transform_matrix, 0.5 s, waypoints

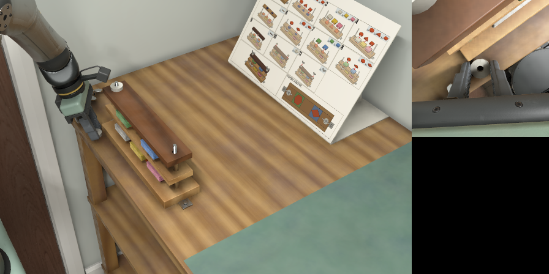R 406 215 835, 24 -14 -96, -51 -86 0, 27. Camera 90 -766 1662, 41 64 -65, 84 -54 0
matrix: 0.828 -0.507 0.239 0.406 -0.488 -0.862 -0.139 0.215 0.277 -0.001 -0.961 0.835; gripper: 0.027

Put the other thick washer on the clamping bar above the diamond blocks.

matrix: 0.828 -0.508 0.239 0.398 -0.488 -0.862 -0.139 0.216 0.277 -0.002 -0.961 0.888; gripper: 0.000
